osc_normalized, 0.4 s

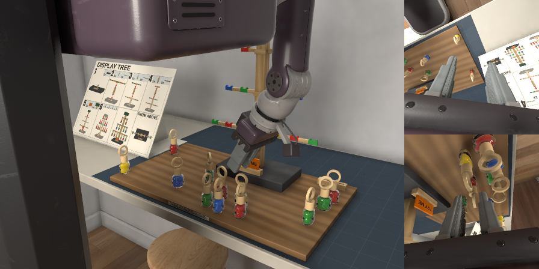R 316 -29 120, 7 49 -87, -99 14 1, 24. L 274 384 341, 0 0 -100, 56 83 0, 46. Base. Camera -295 -415 432, 74 59 -32, 62 -78 -1

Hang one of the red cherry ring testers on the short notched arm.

[0.015, 0.126, -0.195, 0.004, -0.011, 0.015, 0.48, 0.000, 0.000, 0.000, 0.000, 0.000, 0.000, 0.02, 0.000, 0.000, 0.000]
